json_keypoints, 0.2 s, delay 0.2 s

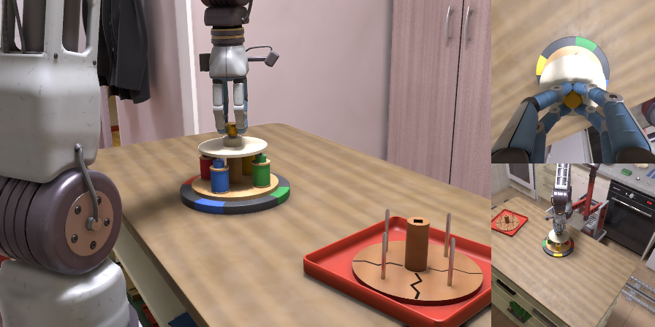R 666 247 138, 0 0 -100, -52 -86 0, 0, tips 19 -8 145, 18 7 145, -18 8 145, -18 -10 145. Base. Camera 251 -664 373, 42 86 -30, 89 -44 -4
{"arm": {"points": [665.7, 246.9, 257.9, 671.3, 255.7, 137.9, 661.0, 238.5, 137.8], "thumb": [19.2, -8.2, 145.1], "index": [18.4, 7.2, 145.2], "middle": [-18.4, 8.0, 145.0], "ring": [-18.4, -10.1, 145.1]}, "base": [0.0, 0.0, 0.000]}

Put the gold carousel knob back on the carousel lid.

{"arm": {"points": [665.5, 248.0, 256.8, 677.6, 259.3, 136.9, 654.5, 237.2, 136.8], "thumb": [18.2, -16.8, 145.6], "index": [18.4, 15.8, 145.8], "middle": [-18.4, 15.6, 145.5], "ring": [-18.4, -16.2, 145.6]}, "base": [0.0, -0.1, 0.000]}
